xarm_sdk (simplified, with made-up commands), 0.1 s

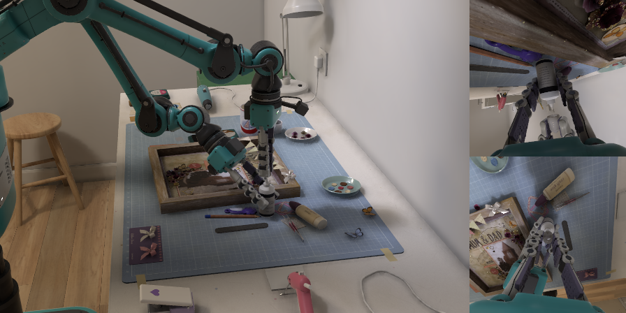R 734 -185 127, 0 0 -100, -47 -88 0, 19. L 733 -182 47, 59 -53 -61, 67 74 1, 35. Camera 481 -1421 724, 13 90 -41, 99 -15 -2
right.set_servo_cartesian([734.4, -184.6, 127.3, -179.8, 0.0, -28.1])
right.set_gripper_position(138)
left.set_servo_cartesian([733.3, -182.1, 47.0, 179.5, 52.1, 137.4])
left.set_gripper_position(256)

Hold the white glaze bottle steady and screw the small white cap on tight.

right.set_servo_cartesian([734.7, -184.6, 121.5, -179.8, 0.0, -28.1])
right.set_gripper_position(81)
left.set_servo_cartesian([733.3, -182.2, 47.0, 179.5, 52.1, 137.5])
left.set_gripper_position(223)
